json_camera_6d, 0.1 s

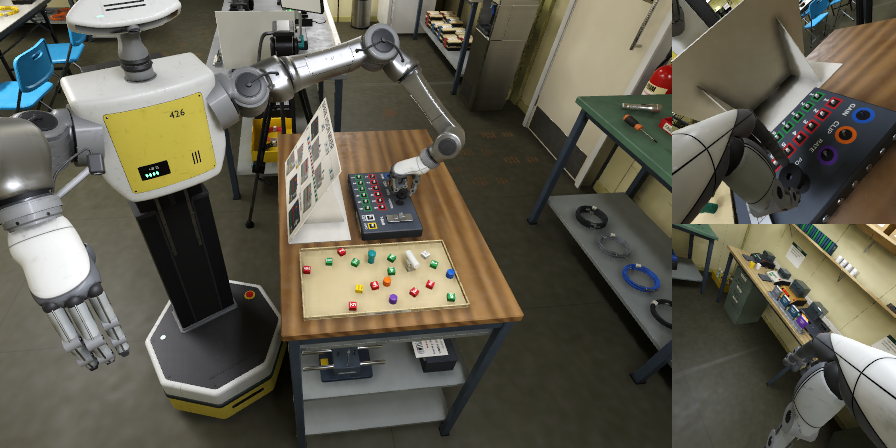R -313 124 548, -3 72 69, 57 58 -58, 104, tips 9 -10 133, 25 112 135, 7 113 135, -11 113 131. L 206 -102 1299, -4 72 69, 99 11 -7, 20, tips 14 -22 134, 16 -68 136, 7 -48 67, -11 -46 61. Base. Camera 899, 3 -72 -69
{"right": {"position": [-0.313, 0.124, 0.548], "rotation": [0.823, -0.372, 0.429, 0.567, 0.581, -0.584], "gripper": 0.104, "thumb": [0.009, -0.010, 0.133], "index": [0.025, 0.112, 0.135], "middle": [0.007, 0.113, 0.135], "ring": [-0.011, 0.113, 0.131]}, "left": {"position": [0.206, -0.102, 1.299], "rotation": [0.129, -0.681, 0.721, 0.991, 0.114, -0.069], "gripper": 0.020, "thumb": [0.014, -0.022, 0.134], "index": [0.016, -0.068, 0.136], "middle": [0.007, -0.048, 0.067], "ring": [-0.011, -0.046, 0.061]}, "base": [0.000, 0.000, 0.000]}

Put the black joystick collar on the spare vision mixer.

{"right": {"position": [-0.314, 0.124, 0.548], "rotation": [0.823, -0.372, 0.429, 0.567, 0.581, -0.584], "gripper": 0.104, "thumb": [0.009, -0.010, 0.133], "index": [0.025, 0.112, 0.135], "middle": [0.007, 0.113, 0.135], "ring": [-0.011, 0.113, 0.131]}, "left": {"position": [0.203, -0.101, 1.301], "rotation": [0.120, -0.678, 0.725, 0.992, 0.104, -0.067], "gripper": 0.005, "thumb": [0.013, -0.034, 0.132], "index": [0.019, -0.056, 0.132], "middle": [0.007, -0.048, 0.067], "ring": [-0.011, -0.047, 0.061]}, "base": [0.000, 0.000, 0.000]}
